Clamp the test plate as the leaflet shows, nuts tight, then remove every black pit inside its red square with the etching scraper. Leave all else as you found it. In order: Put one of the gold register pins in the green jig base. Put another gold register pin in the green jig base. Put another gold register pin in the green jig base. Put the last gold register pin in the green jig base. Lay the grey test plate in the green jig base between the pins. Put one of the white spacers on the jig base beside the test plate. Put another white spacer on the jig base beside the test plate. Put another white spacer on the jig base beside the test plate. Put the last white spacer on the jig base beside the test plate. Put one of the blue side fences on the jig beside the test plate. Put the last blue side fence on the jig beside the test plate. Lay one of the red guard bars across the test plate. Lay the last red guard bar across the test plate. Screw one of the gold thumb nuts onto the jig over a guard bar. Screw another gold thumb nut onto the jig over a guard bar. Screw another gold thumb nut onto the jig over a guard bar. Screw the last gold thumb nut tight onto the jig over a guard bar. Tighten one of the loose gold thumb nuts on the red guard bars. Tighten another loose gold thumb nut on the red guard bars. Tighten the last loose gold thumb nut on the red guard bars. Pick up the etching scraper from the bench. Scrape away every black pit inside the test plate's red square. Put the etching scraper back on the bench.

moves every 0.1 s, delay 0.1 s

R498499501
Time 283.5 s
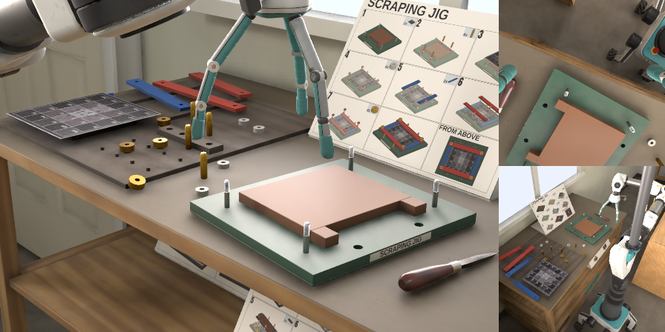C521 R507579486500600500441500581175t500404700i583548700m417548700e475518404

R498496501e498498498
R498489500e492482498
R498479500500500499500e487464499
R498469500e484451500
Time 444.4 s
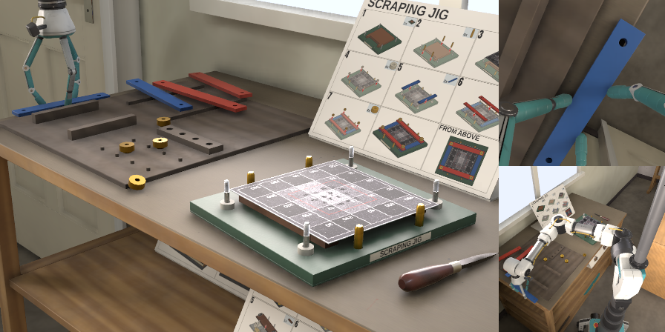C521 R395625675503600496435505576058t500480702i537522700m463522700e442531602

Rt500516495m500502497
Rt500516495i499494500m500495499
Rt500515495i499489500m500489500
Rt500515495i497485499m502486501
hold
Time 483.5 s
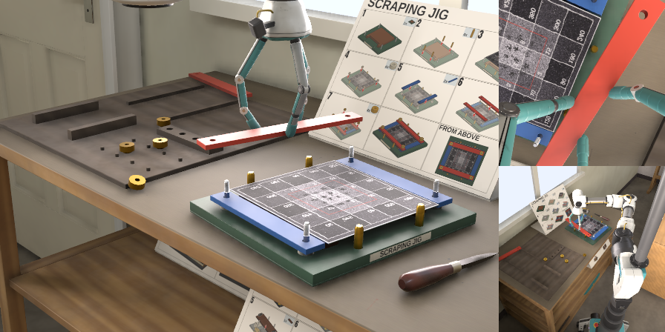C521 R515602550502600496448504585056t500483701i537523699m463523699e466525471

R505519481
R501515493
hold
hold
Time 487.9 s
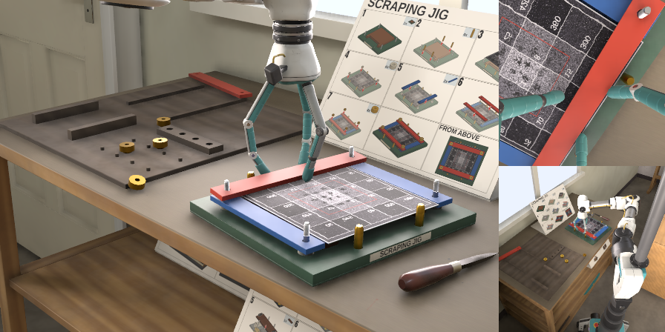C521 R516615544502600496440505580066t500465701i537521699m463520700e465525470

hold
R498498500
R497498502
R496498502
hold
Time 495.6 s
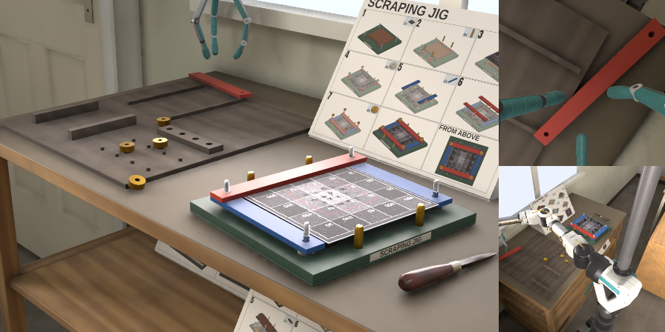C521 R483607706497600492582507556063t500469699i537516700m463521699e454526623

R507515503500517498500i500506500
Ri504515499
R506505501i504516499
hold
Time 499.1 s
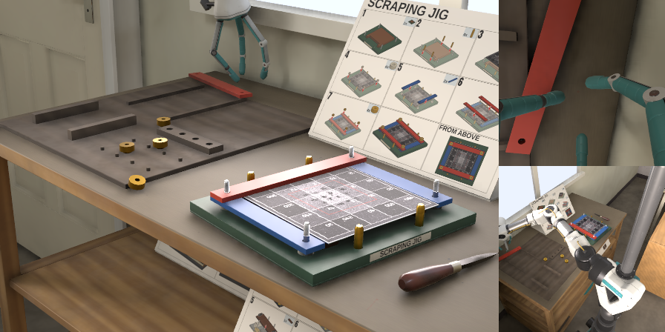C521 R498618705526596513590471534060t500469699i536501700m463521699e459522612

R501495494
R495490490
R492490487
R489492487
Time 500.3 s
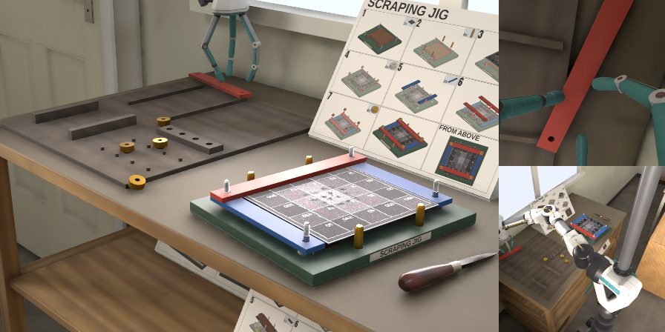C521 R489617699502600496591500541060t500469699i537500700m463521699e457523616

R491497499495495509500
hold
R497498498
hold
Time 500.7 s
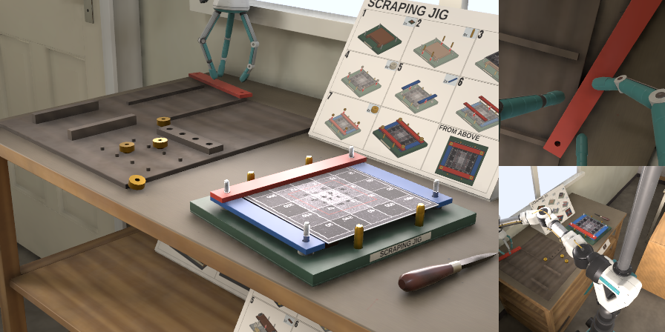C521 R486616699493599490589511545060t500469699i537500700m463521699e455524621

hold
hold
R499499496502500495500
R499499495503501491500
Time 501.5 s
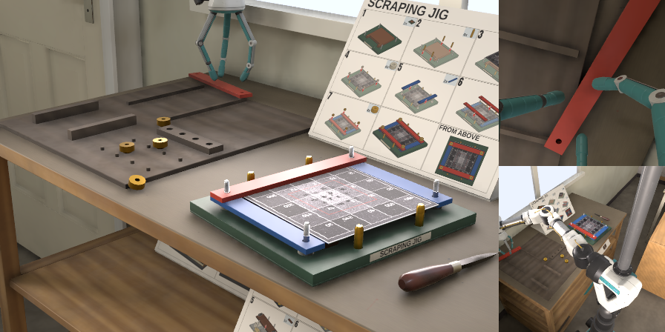C521 R486616698501600493589502545060t500469699i537500700m463521699e457523616

hold
hold
hold
Ri504515500
Ri503515500
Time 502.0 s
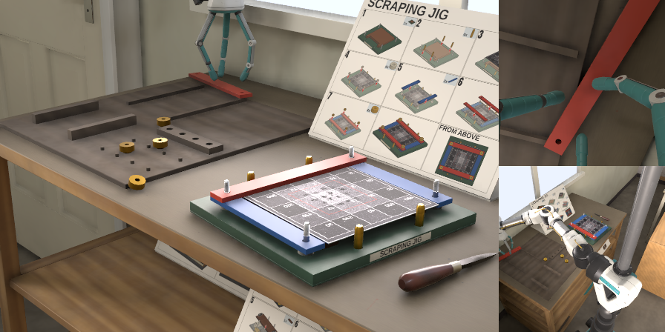C521 R486616698501600493590502544061t500469699i537504700m463521699e457523616

Ri502514499
Ri498509499
hold
hold
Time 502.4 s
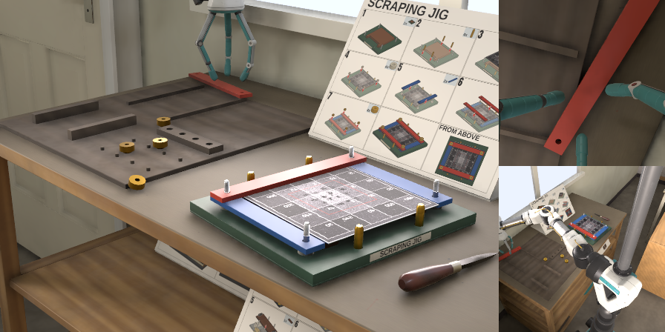C521 R486616698501600493590502544064t500469699i537520699m463521699e457523616

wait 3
R500500499
R500502499501500500500
R501504500
R501505500
R502505501
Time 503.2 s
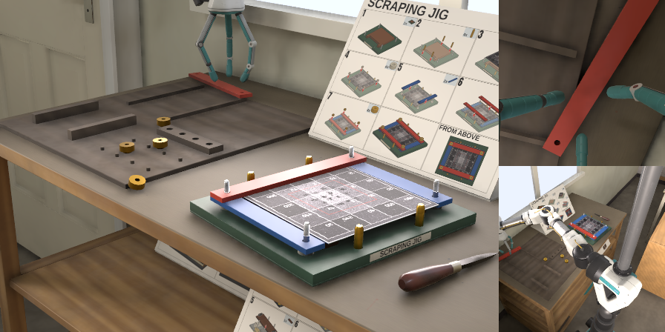C521 R487617698501600494590502544064t500469699i537521699m463521699e457523616

R501505501
R500506500
R500506499
R500506499501499499500
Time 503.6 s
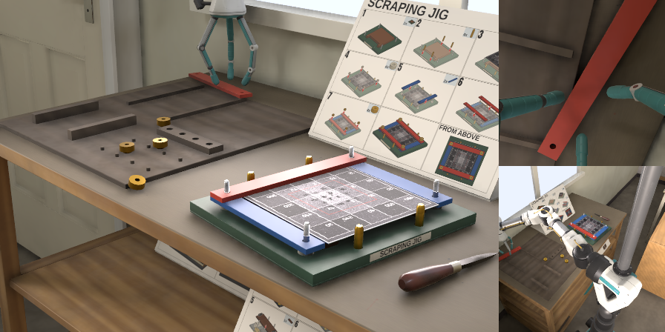C521 R487620699501600494589502545064t500469699i537521699m463521699e456524618

R499506499
R499506498
R499505498500500500500
hold
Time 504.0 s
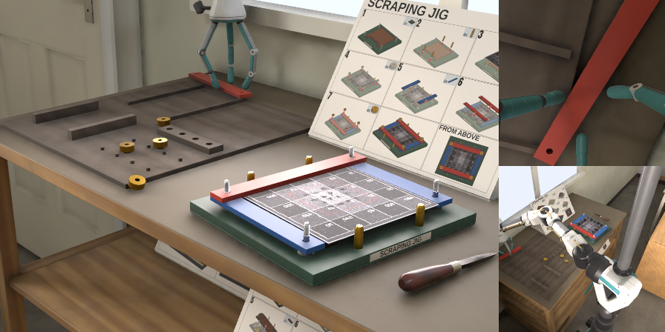C521 R487622699502600494589501545064t500469699i537521699m463521699e456524618

hold
hold
hold
Rt500506502
hold
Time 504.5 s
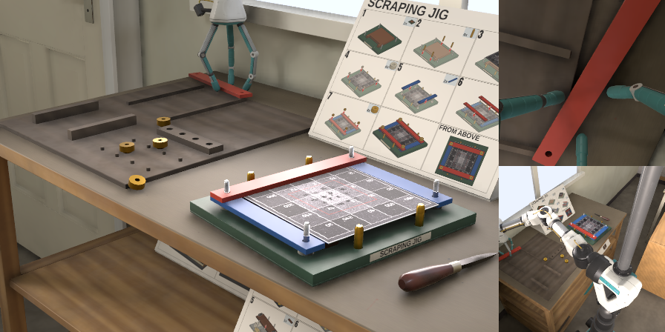C521 R488623699502600494589501545063t500470700i537521699m463521699e456524619

Rt500507501
Rt500509500
R499499498t500510500
Rt500510499
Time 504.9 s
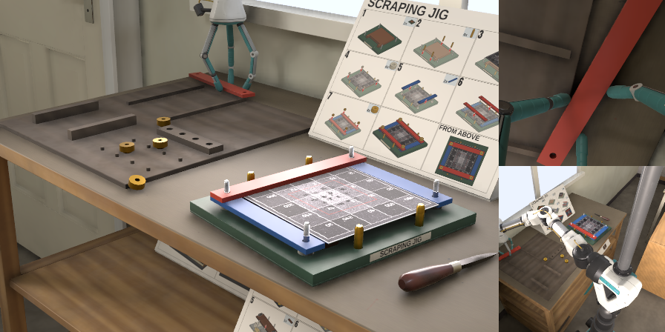C521 R487623699501600494589501545058t500479702i537521699m463522699e456524618

Rt500512498
Rt500514497m500497500
Rt500515496i499497501m500495500
Rt500516495i499493501m500492500
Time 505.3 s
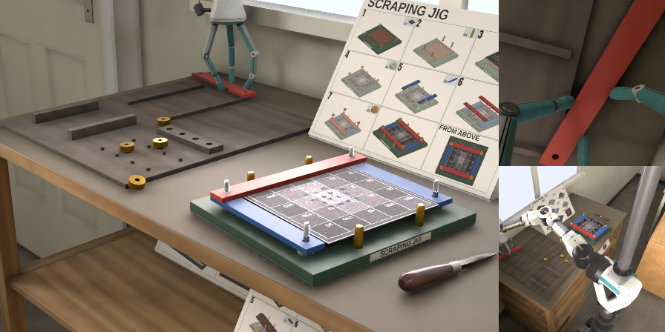C521 R487623699501600494589501545057t500485701i537525699m463525700e456524618

Rt500516495i499489501m501488500
Ri498486500m502486499
Ri497485499m503485499
hold
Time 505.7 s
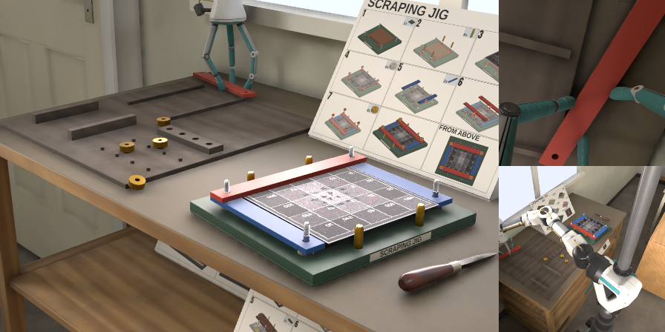C521 R487623699502600494589501545056t500484701i536524701m463523700e456524618

R498494498
R497485497
R490477490
R479474479e509497473
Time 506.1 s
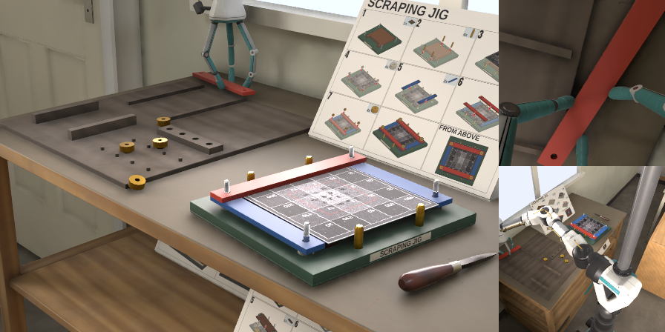C521 R487620699502600494589501545056t500483702i536523701m463522700e457523617

R468476468
R461479462
R458482460501500501500
R457482460501500502500
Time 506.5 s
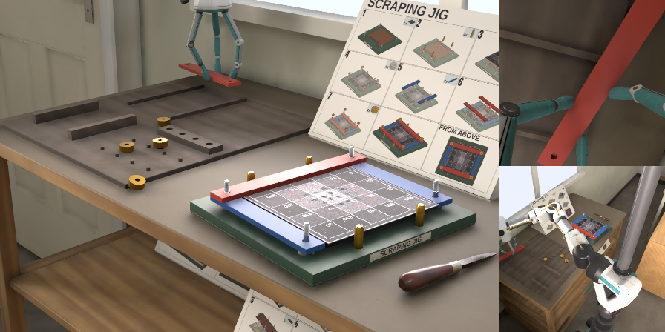C521 R476613689502600495589501545056t500483702i536523701m463522700e460520602

R457482461501500503500e505494460
R457481461501500503500e503495461
R457481461501500503500e502497462
R457481461501500503500
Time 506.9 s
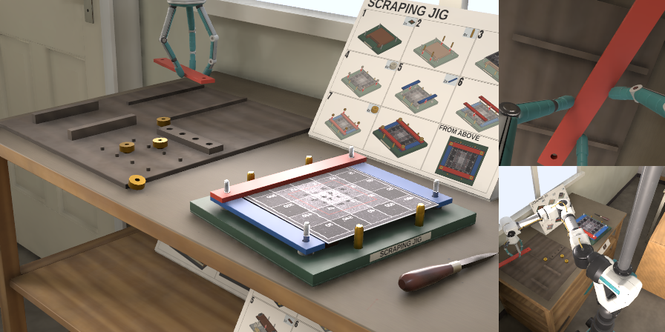C521 R462608676500600496589502545056t500483702i536523701m463522700e462518587

R457481462501500503500
R458482463501500503500
R463484467500500503500e498499471
R469487472500500503500e497499478
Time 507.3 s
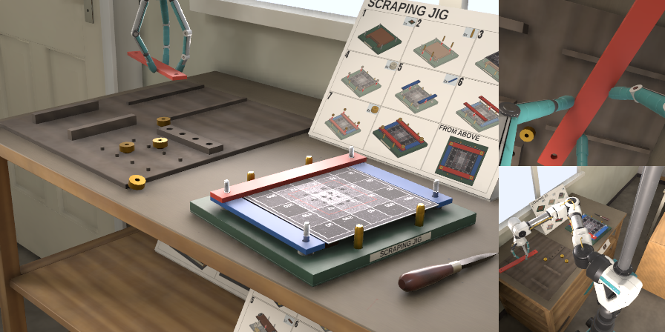C521 R449602664498600498589503545056t500483702i536523701m463522700e461515575

R478490481e498501486
R488494489
hold
hold
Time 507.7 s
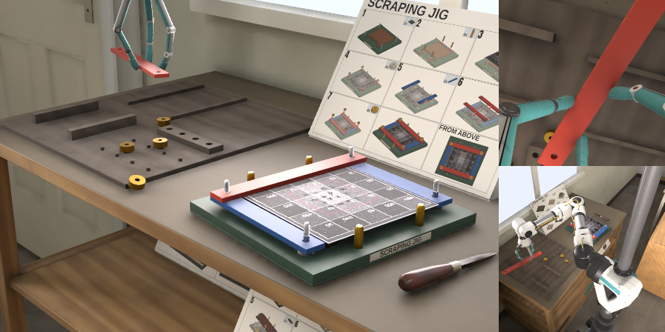C521 R444600660496600498589505545056t500483702i536523701m463522700e461515570

hold
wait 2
R499499501
hold
hold
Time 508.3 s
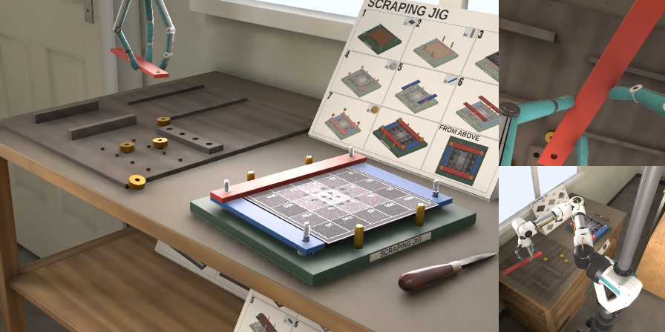C521 R444600660495600498589505545056t500483702i536523701m463522700e461515571

hold
hold
B498499497
B493499487
B486500472
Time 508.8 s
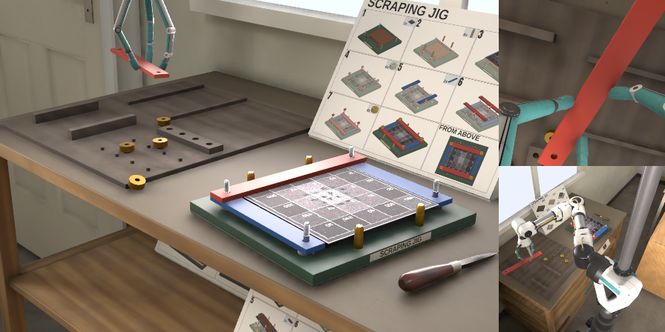C521 R444600659496600497589505545056t500483702i536523701m463522700e462515568

B478501457
B471502445
R499497498501500500500 B465502434
B461503427
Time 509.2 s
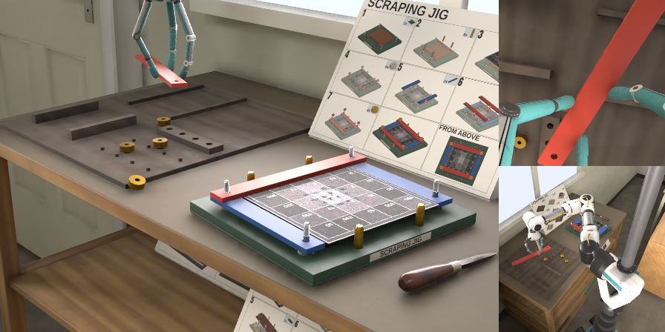C521 R461600634495600498594505533056t500483702i536523701m463522700e467515538

B459503423
R498498499 B459503422
B461503424
B464503430
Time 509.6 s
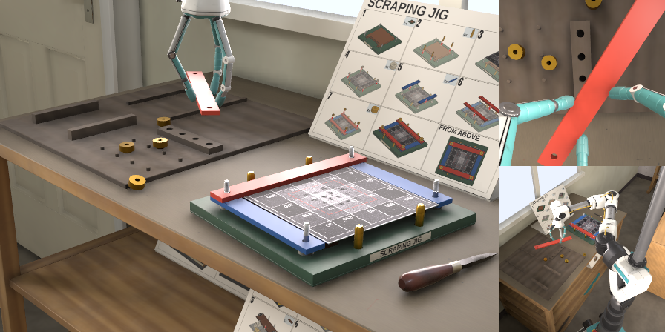C521 R482600588495600500599505512056t500483702i536523701m463522700e466515492

B469502440
B475501452
R499499502 B482501465
B490501480
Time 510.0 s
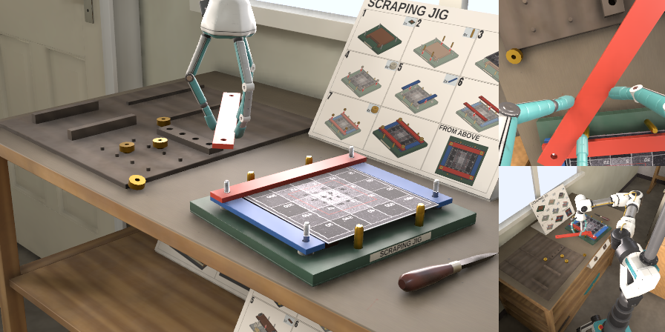C521 R490600551495600501600505496056t500483702i536523701m463522700e460515463

B496499490
B497494486
B495488473
B492483458
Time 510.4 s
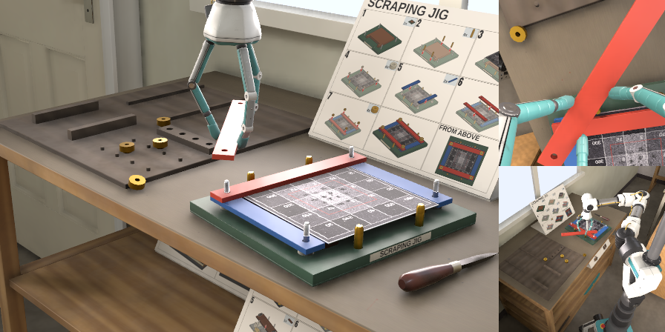C521 R492600542495600500600505491056t500483702i536523701m463522700e460515455

B488478445
B485474434
B484471427
B483471423
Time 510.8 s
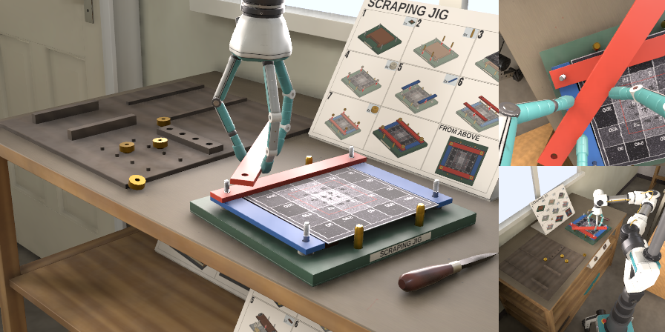C521 R504600510495600501597505475056t500483702i536523701m463522700e457515428

B482471423
B483472426
B485474432
B487478441
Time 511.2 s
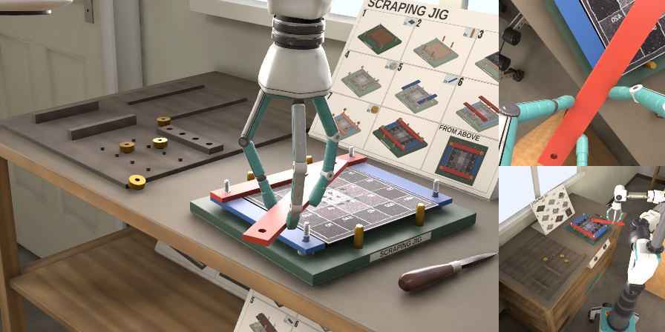C521 R511600466496600503589505455056t500483702i536523701m463522700e447515397

B490482453
B493488468
B497494484
hold
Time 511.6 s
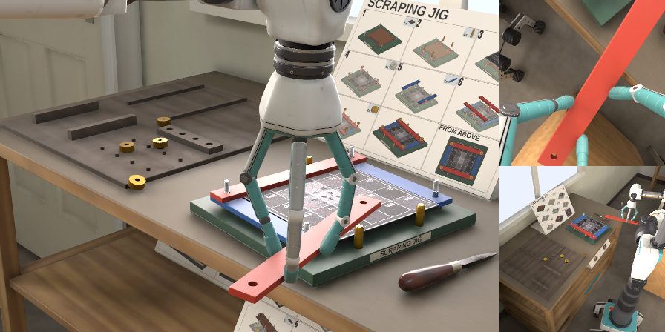C521 R510601441496600503583505445056t500483702i536523701m463522700e440515382

hold
hold
hold
hold
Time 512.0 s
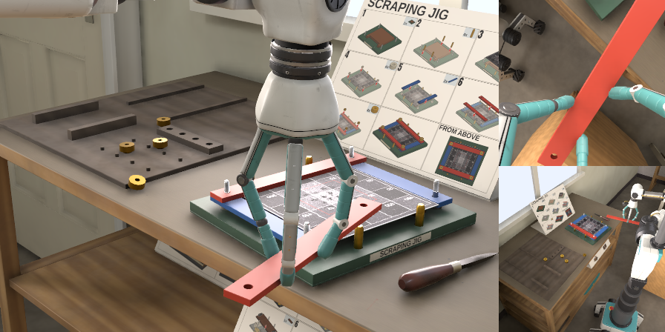C521 R509600442496600503583505445056t500483702i536523701m463522700e440515383

hold
hold
hold
hold
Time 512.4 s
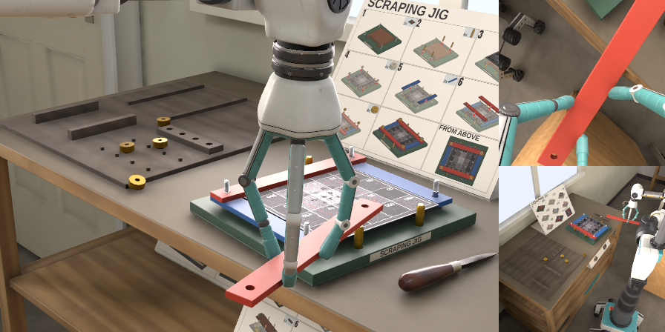C521 R510600441496600503583505445056t500483702i536523701m463522700e440515383

R504499515500502500500
R509499530500505499500
R516499549499507499500e544506520
R520499561499509499500e553508527
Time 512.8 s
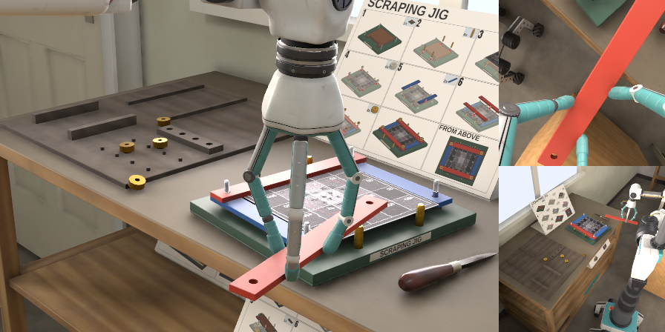C521 R512600448496600503581504441056t500483702i536523701m463522700e446515385

R523499569499510499500e560511534
R524499571499511499500e560510539
R524499572499511499500e558511542
R523499572499511498500e556512547
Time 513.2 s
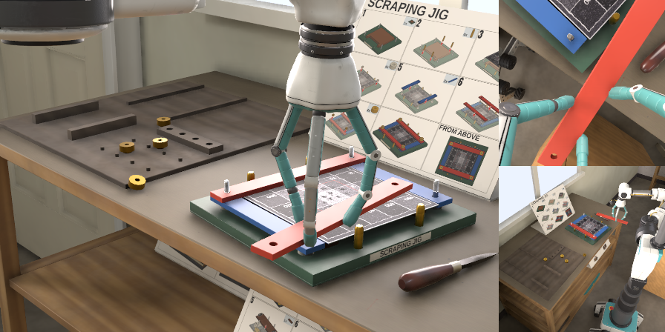C521 R520601470497600501573503432056t500483702i536523701m463522700e466519397

R523499572500511498500
R523500571500511498500
R521503566500510498500
R517509557500509499500
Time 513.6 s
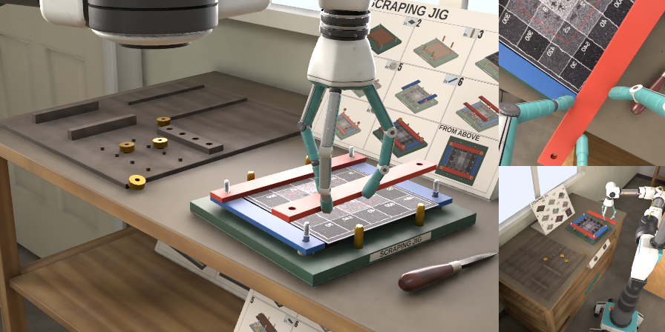C521 R529601493498600501565502424056t500483702i536523701m463522700e482523413

R511516539500507499500
R505520521
R501516507
hold
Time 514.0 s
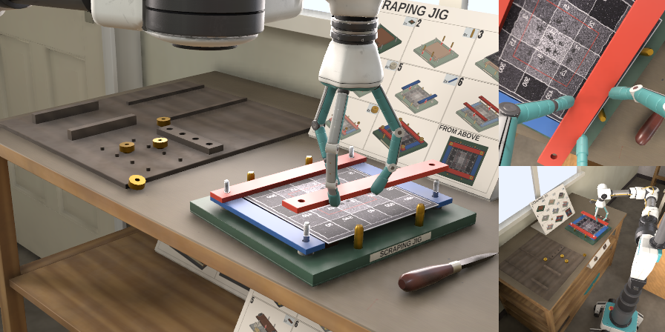C521 R532607503499600500560501420056t500483702i536523701m463522700e488525422

hold
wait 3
R498498499
R497498498
hold
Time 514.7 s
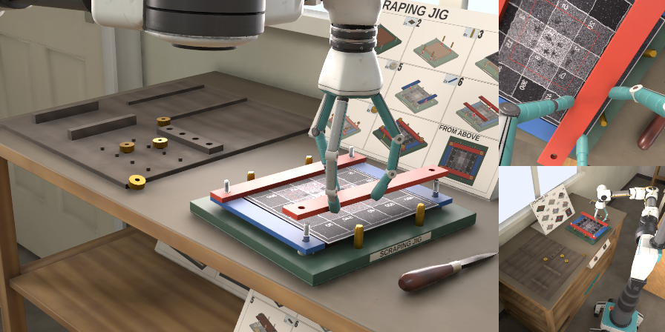C521 R532608503499600501560501420056t500483702i536523701m463522700e488525422

hold
hold
hold
R502500495500500499500
R504502490500500498500
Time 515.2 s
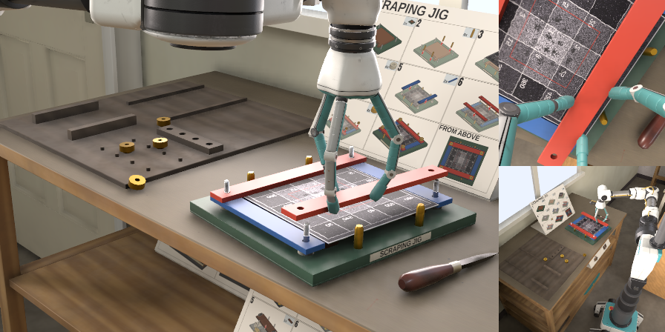C521 R532608503499600501560501420056t500483702i536523701m463522700e488525422

R504502489
hold
hold
hold
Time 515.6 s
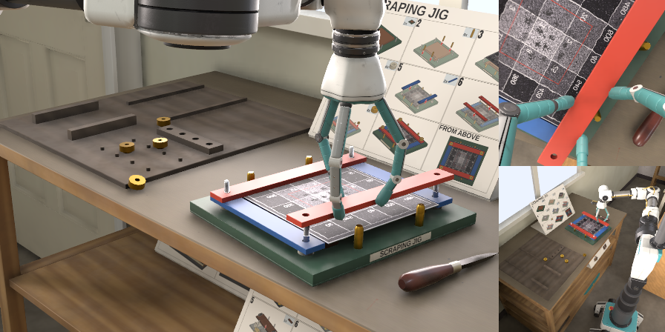C521 R533609500501600501560500420056t500483702i536523701m463522700e487524420

hold
R499499500501499499500
R499500500
R499502500
R499503500
R499504500
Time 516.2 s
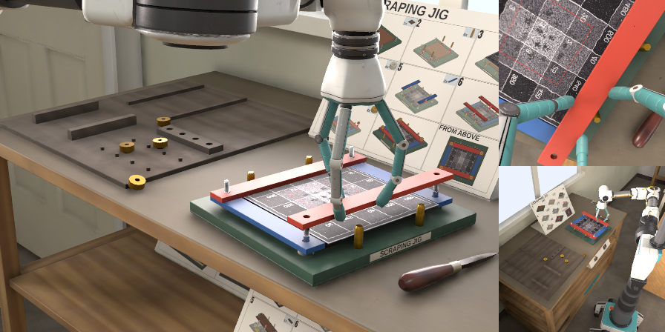C521 R533610500501600501561500420056t500483702i536523701m463522700e486524420

R499503500
hold
hold
hold
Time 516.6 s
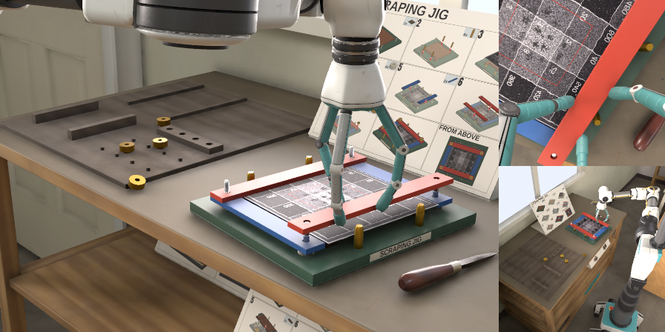C521 R533611500501600501561500420056t500483702i536523701m463522700e487524420

R498499500
R498501500
R498503500
R499505500
R499506500
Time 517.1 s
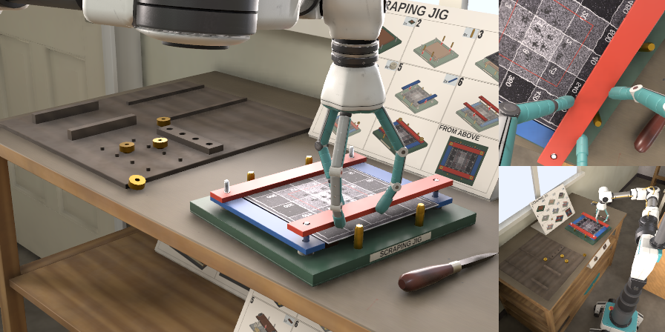C521 R533612500501600501561500420056t500483702i536523701m463522700e487524420

R499506500
R498505500
R498504499
R498503499
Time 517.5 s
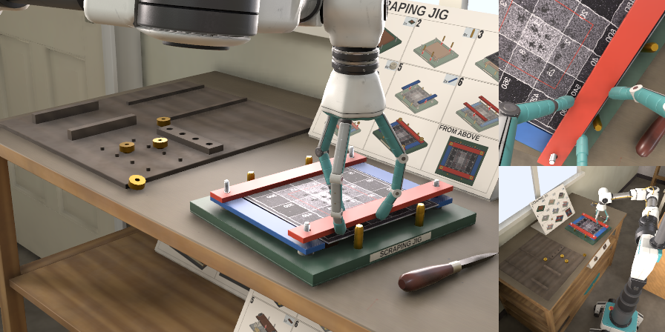C521 R534615500501600501561500420056t500483702i536523701m463522700e487525420

hold
hold
hold
hold
Rt500493499i501497498m501499499
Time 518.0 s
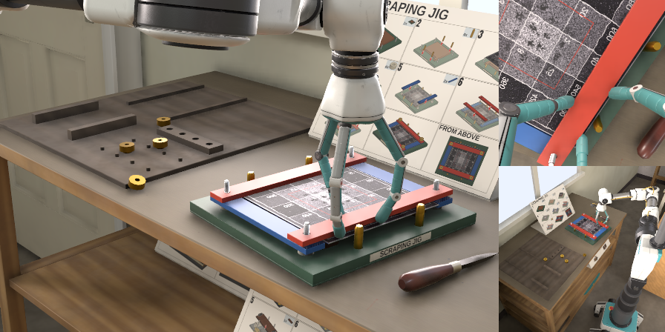C521 R533615500501600501561500420056t500483702i536523701m463522700e487525420

Rt500495498i502495498m502498499
Rt500495498i503495497m502498498
Rt500493499m502498499
Rt500488501i501495500
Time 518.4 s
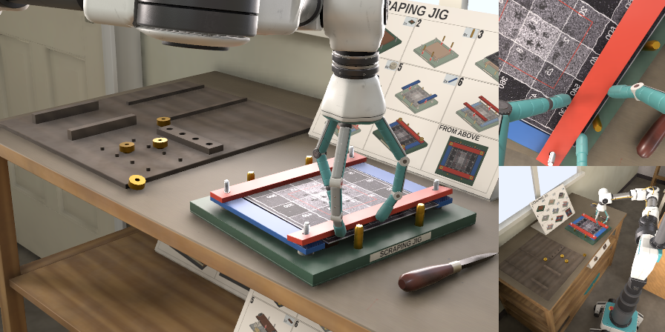C521 R534615500501600501560500420060t500475700i538521698m464521698e487525420

Rt500489502i499496502m500499501
hold
hold
hold
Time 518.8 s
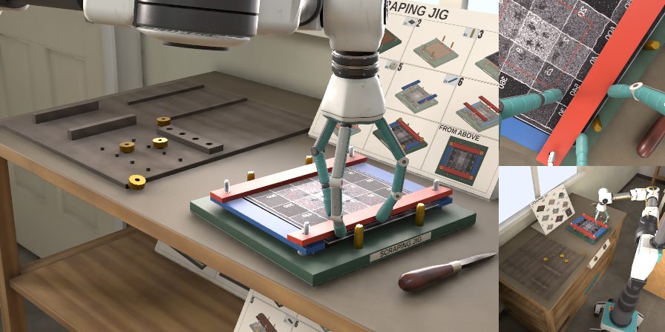C521 R534615500502600501560500420067t500464702i538521700m464521699e487525420

R499498499
R500498497
R501498497
R500499498i498502499m499501500
Ri497505499
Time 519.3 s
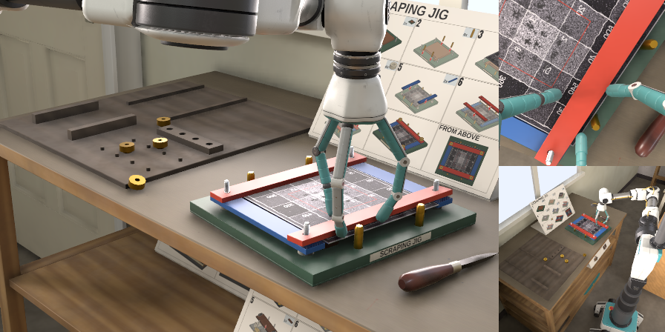C521 R534615499501600502561500420066t500464702i537519700m464520699e487524420

Rt500501499i498504499
Rt500503499i501500500
hold
R499498499t500502499
R499498498t500502499
hold
